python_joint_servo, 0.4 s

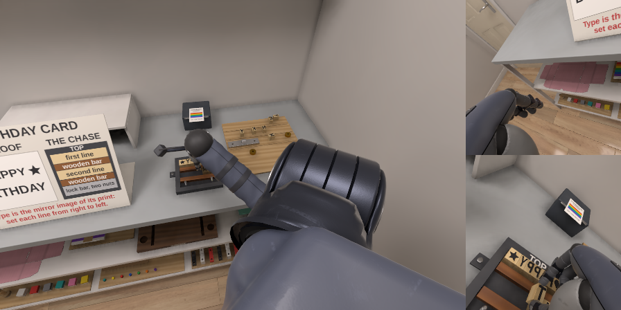R joints -3 20 14 118 -3 -90 40, 436 -430 67, 1 1 -100, 65 -76 -1, 11, tips 15 29 124, 15 65 125, 7 45 63, -10 42 56, -22 42 51. L joints 57 46 -70 95 38 -62 54, 611 228 99, 0 0 -100, -100 0 0, 96, tips 15 12 123, 21 -106 124, 4 -106 125, -13 -107 122, -28 -104 102. Torso joints 794. Base. Head -60 48. Camera 90 -68 654, 33 -58 -75, -87 -50 0
right.servo_j([-0.055, 0.341, 0.249, 2.056, -0.046, -1.569, 0.696])
right.gripper.move(0.011)
right.move_thumb(0.015, 0.029, 0.124)
right.move_index(0.015, 0.065, 0.125)
right.move_middle(0.007, 0.045, 0.063)
right.move_ring(-0.010, 0.042, 0.056)
right.move_little(-0.022, 0.042, 0.051)
left.servo_j([0.997, 0.807, -1.229, 1.660, 0.671, -1.089, 0.937])
left.gripper.move(0.096)
left.move_thumb(0.015, 0.012, 0.123)
left.move_index(0.021, -0.106, 0.124)
left.move_middle(0.004, -0.106, 0.125)
left.move_ring(-0.013, -0.107, 0.122)
left.move_little(-0.028, -0.104, 0.102)
torso.move(0.794)
base.move(0.000, 0.000, 0.000)
head.move(-1.053, 0.842)

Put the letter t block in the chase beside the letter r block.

right.servo_j([-0.060, 0.338, 0.248, 2.048, -0.048, -1.554, 0.697])
right.gripper.move(0.000)
right.move_thumb(0.016, 0.040, 0.122)
right.move_index(0.017, 0.054, 0.123)
right.move_ring(-0.010, 0.042, 0.057)
head.move(-1.051, 0.842)
